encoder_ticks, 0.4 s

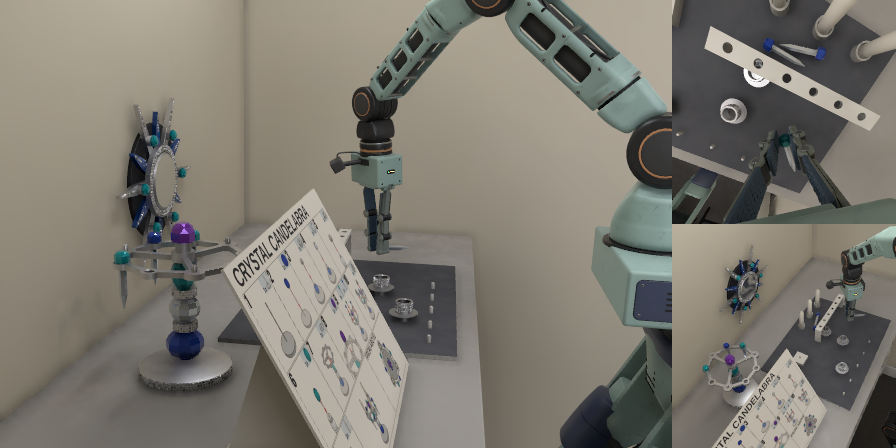R joints 14 43 -22 92 15 49 -83, 484 -282 883, -5 -5 -100, 67 -74 0, 18. Torso joints 354. Base. Camera 338 1184 1268, 15 -96 -23, -99 -16 2
2208,2538,1792,3098,2218,2608,1101,18,354,0,0,2048

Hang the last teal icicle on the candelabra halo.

2248,2418,1855,3145,2280,2649,1005,13,354,0,0,2048
